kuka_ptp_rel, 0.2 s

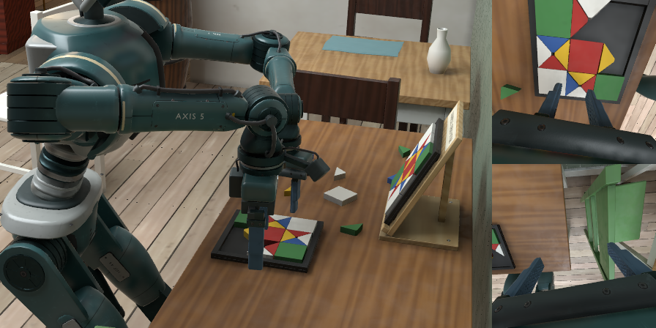R joints -14 112 16 106 110 -85 20, 386 -429 220, 0 0 -100, 0 -100 0, 110. L joints 83 16 -94 99 -98 85 -22, 405 -4 66, 1 -1 -100, -96 29 -2, 41. Torso joints 362. Base. Camera 449 -1470 818, -7 91 -41, 100 9 2

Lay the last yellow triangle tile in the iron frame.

L: PTP_REL {A1 0.40, A2 8.58, A3 -0.29, A4 4.60, A5 0.10, A6 -0.43, A7 -7.36}
L: GRIP(46.7)
